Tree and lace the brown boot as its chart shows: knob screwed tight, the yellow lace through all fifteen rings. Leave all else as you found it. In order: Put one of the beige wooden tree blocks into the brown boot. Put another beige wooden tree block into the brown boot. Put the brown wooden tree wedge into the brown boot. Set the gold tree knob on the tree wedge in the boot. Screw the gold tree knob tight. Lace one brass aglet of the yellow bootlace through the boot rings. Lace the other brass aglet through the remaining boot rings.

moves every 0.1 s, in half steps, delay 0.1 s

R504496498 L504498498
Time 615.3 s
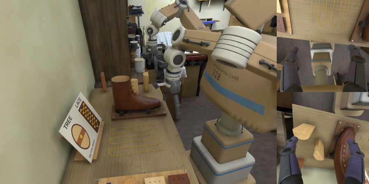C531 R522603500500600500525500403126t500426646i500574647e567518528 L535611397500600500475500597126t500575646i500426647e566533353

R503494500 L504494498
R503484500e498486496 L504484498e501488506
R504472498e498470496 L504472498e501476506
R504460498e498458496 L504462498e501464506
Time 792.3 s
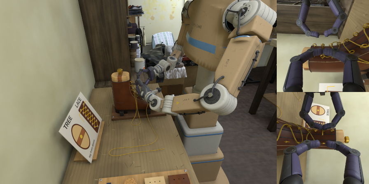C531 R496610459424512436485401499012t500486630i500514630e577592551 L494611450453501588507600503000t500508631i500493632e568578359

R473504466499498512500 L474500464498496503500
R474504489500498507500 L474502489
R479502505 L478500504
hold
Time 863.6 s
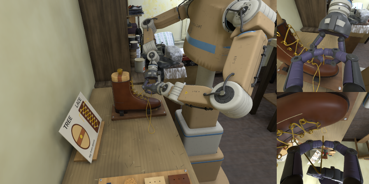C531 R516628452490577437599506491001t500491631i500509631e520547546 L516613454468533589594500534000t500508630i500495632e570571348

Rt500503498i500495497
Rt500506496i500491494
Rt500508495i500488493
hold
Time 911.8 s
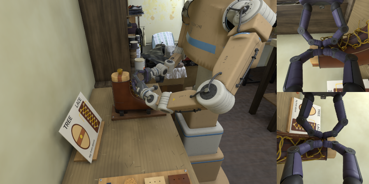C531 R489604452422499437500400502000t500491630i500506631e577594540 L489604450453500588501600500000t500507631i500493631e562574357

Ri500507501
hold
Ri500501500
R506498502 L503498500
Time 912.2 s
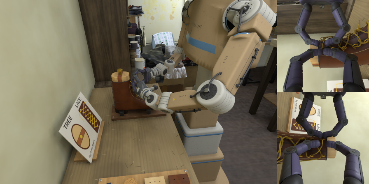C531 R489604452422499437500400502012t500485630i500514631e577594540 L489604449453500588501600500000t500508630i500493631e562574357

R520498502e505500506 L499498487
R538498502500500497500e516500512 L497496473498500503500
R543508509507496487500 L494492454491500516500
R541520515514492473500 L493488438483500527500
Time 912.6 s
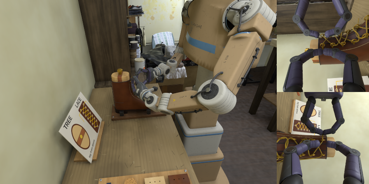C531 R494604452422501437498400501013t500485630i500514631e579594542 L488604445453500588498600499000t500508630i500493631e563573356

R527534524521486461500 L493476431475500541500
R512542531525482451500 L494464429470498552500e501456454
R504544532526482450500 L501456437469498557500
R498542530524484453500 L509448443469500557500
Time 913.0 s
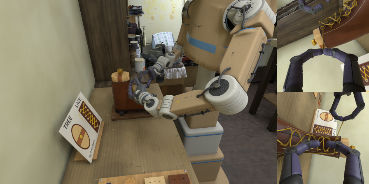C531 R500613457435534432469406483013t500485630i500514630e578592552 L487598430452502588466592480000t500508630i500493631e564565347

R489538519520490465500 L518440444468500558500
R478532504512494479500 L527434445469500554500t500494496i500510493
R475522494 L530432445476500544500t500493495i500512492
R480514490 L529436442484500533500t500494496i500510493
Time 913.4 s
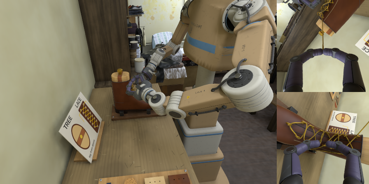C531 R496622460449554433451418471013t500485630i500514630e565588555 L491586417451502587433563461000t500508630i500493631e569554335

R489506495 L523442438492500519500t500493495i500512492
L516446430t500491494i500514490
L512448425t500492494i500513491
L511450427t500491494i500514490
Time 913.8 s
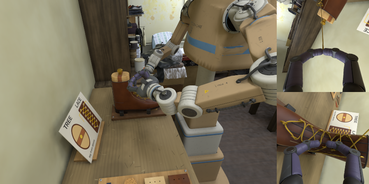C531 R494624458449555433451418470013t500485630i500514630e563588553 L495574402450502587427553457000t500508630i500493631e578543327

L510448428t500492494i500513491
L511448429t500495496i500509494
L511448427
L511448427t500494496i500510493
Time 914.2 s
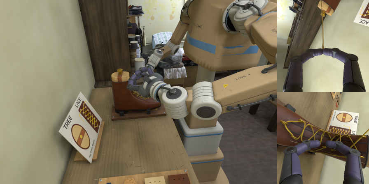C531 R494624458449555433451418470013t500485630i500514630e563588553 L497563385450502587427553457000t500508630i500493631e586535323

L511448427
L511448427i500509494
L511452429i500510493
L511454434i500509494
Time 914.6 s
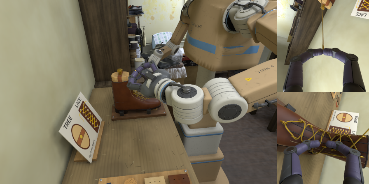C531 R494624458449555433451418470013t500485630i500514630e563588553 L499552368450502587427553457000t500508630i500493631e591530322

L508464454t500493495i500511492
L506476475t500494496i500510493
L503486490i500509494
hold
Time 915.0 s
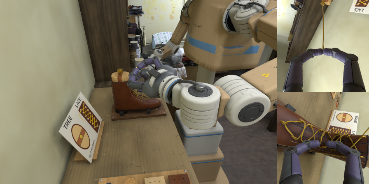C531 R494624458449555433451418470013t500485630i500514630e563588553 L500546359450502587427553457000t500508630i500494631e593527321

hold
hold
hold
hold
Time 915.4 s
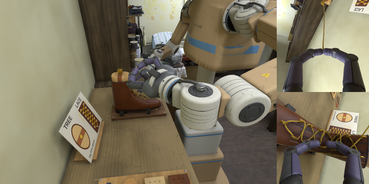C531 R494624458449555433451418470013t500485630i500514630e563588553 L500546359450501587427553457000t500508630i500493631e593527321

L504498505
hold
L504496505
hold
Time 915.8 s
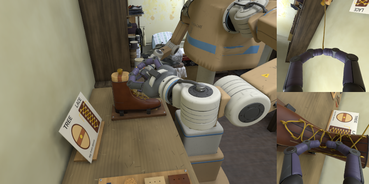C531 R494624458449555433451418470013t500485630i500514630e563588553 L500546359450501587427553457000t500508630i500493631e593527321

hold
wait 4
R516488504t500492500i500508500 L499506509505496494500
R532476511500500497500t500486501i500514500 L496520516510492483500
R540468526493498493500 L492536524518486471500
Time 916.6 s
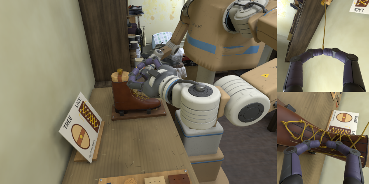C531 R495623459449555433451418470015t500484630i500515631e563588554 L499547360449501586428555457000t500508630i500493631e593528321

R541462546485498487500t500492501i500508500 L489548532525480461500
R535460565480496480500 L486554537530476455500
R531462577475496477500t500499500 L485560538532474452500
R530462578473496476500t500500499 L485560538531474453500t500493496i500511492
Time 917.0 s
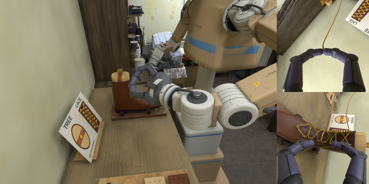C531 R503616467455553428444421477040t500471631i500527631e567584565 L496558365439502579453579461000t500508630i500493631e594529321

R530460578473494476500 L485562538532474452500t500494496i500510493
R526464573475494477500 L483560537532474452500t500493495i500512491
R524468566478496479500 L483560537531474453500t500491494i500514490e480516503
R518476547484496484500 L483560537529474452500t500490493i500516488e477518505
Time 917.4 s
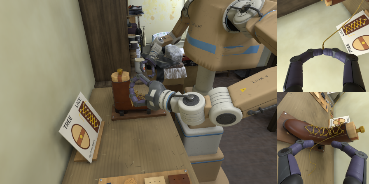C531 R510608483466545417431429489040t500471630i500528631e571574582 L492571373426509567491597478000t500508630i500494631e593533322

R511484530491498491500 L483556537529474452500t500489493i500517487
R504490515495500496500 L484560536531474451500t500488491i500519485
L483558534532474452500
L482558536531476453500t500487491i500520485
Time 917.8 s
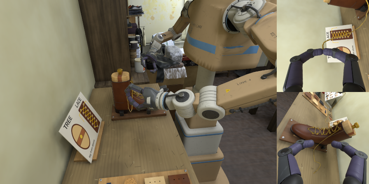C531 R512604490471541414425434494040t500471630i500528631e574569588 L487586381420523555529595503000t500508630i500493631e587538324

L483560537531476453500
L485564534531474453500
L487572532531474451500
L491582530531474451500
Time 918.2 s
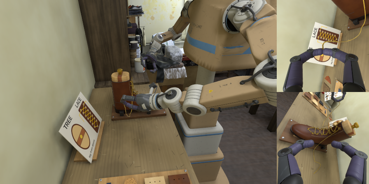C531 R512604490471541414425434494040t500471630i500528631e574569588 L483600388421539548557575533000t500507630i500493631e580546327

L493592530532474452500
L499598526530476455500e458540538
L502600524528478458500
L504604522526478460500
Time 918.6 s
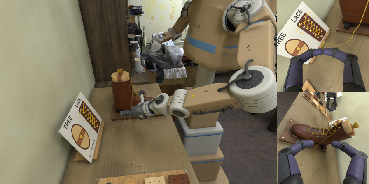C531 R512604491471541414425434494040t500471630i500528631e574569588 L481621394430555545570541559000t500507630i500493631e571554334

L506600519524480463500
L507594515521484468500
L505586511517486473500
R503498500 L504568508509492484500
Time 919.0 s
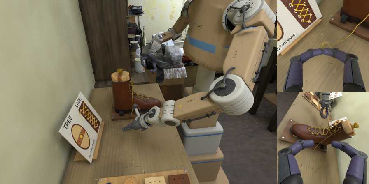C531 R512604491471541414425434494040t500471630i500528631e574569588 L482644399440565547567509574000t500507630i500493631e565565345

L503550502502496494500
L503540500t500489493i500518487
L503528500t500493495i500513491
L503514500t500494496i500510493
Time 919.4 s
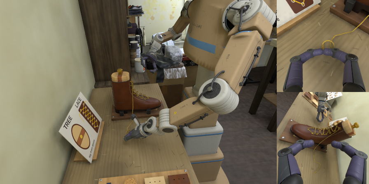C531 R512604491471541414425434494040t500471630i500528631e574569588 L483657400443567548564500576000t500507631i500493631e563571354

hold
hold
hold
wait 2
R503498500 L501496496
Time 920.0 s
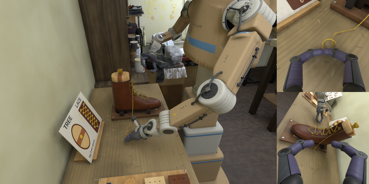C531 R512604491471541414425434494040t500471630i500528631e574569588 L483660400443567547564500577000t500508631i500493631e562573356

hold
hold
hold
hold
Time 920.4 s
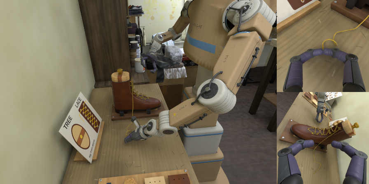C531 R512604490471541414425434494040t500471630i500528631e574569588 L482659399443567547564500577000t500508631i500493631e562572356

Lt500496497i500508495
Lt500498499i500503498
Lt500501500i500499500
Lt500503500i500496500
Lt500506500i500494500
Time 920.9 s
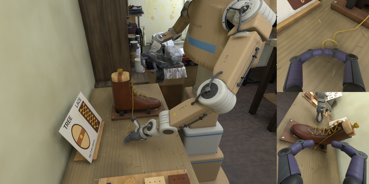C531 R512604490471541414425434494040t500471630i500528631e574569588 L482659399443567547564500577000t500508631i500493631e562572356

Lt500516501i500484500
Lt500519501i500481500
hold
hold
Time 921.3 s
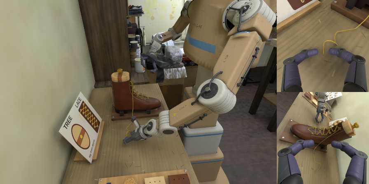C531 R512604490471541414425434494040t500471630i500528631e574569588 L482659399443567547564500577030t500525632i500478631e562572356

hold
hold
Lt500499498
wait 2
L503494500
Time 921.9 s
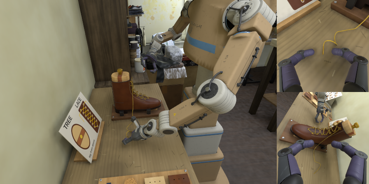C531 R512604490471541414425434494040t500471630i500528631e574569588 L482659399443567547564500577040t500529630i500472631e562572356

L503478500e496486485
L502460501
L506442505500504503500
L516430509499510509500
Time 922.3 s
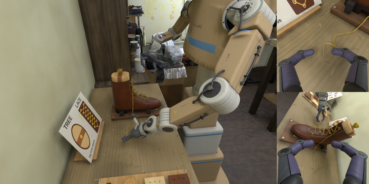C531 R512604490471541414425434494040t500471630i500528631e574569588 L483654399443567547564501576040t500528630i500472631e563570352

R503498500 L532422521494522518500
L550418533492532529500
L561420542492538536500
L565422547490542537500e527468463
